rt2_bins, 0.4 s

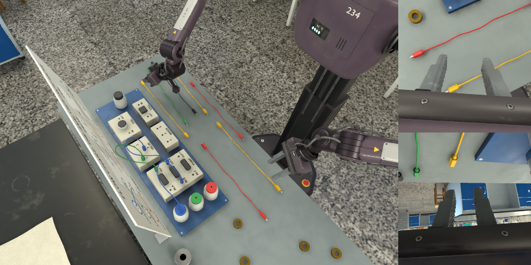R 486 -524 93, 27 -69 -67, 94 33 3, 24. L 390 139 160, 47 -28 -83, -51 -86 0, 46. Base. Camera 843 300 1046, -33 -41 -85, -79 61 1

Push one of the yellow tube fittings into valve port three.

0 126 117 122 117 131 132 199 110 133 123 129 129 128 147 128 128 128
